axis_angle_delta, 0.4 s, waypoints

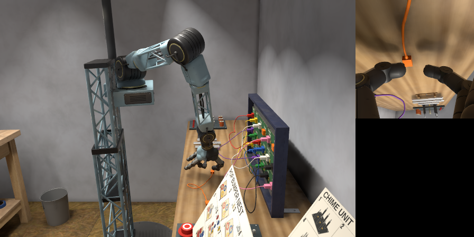R 452 -140 40, 12 41 -90, -92 39 5, 30, tips 0 -27 158, 30 123 159, 0 25 160, -30 125 156. Base. Camera 186 -1568 753, 7 96 -28, 100 -9 -5

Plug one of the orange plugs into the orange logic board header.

position: 2.0 0.8 -2.1; rotation: 0.02 0.05 1.00 12.8; thumb: 0.0 0.0 0.0; index: 0.0 0.3 -0.2; middle: 0.0 0.0 0.0; ring: 0.0 0.0 0.0
base: 0.0 0.0 0.0
